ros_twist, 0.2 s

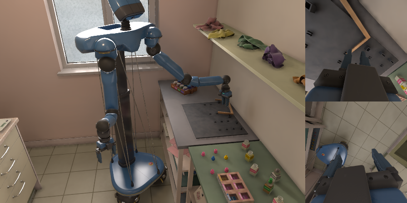R 336 -470 972, 5 -5 -100, 0 -100 5, 94. L 552 603 970, 12 5 -99, 97 -22 10, 28. Base. Camera 1265 -988 1947, -61 61 -50, 71 70 -2

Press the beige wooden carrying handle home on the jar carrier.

right_twist: {linear: {x: 0.000, y: 0.000, z: 0.000}, angular: {x: 0.00, y: 0.00, z: 0.00}}
right_gripper: {position: 0.094}
left_twist: {linear: {x: 0.003, y: -0.013, z: -0.037}, angular: {x: 0.11, y: -0.02, z: -0.71}}
left_gripper: {position: 0.028}
cmd_vel: {linear: {x: 0.000, y: 0.000}, angular: {z: 0.00}}
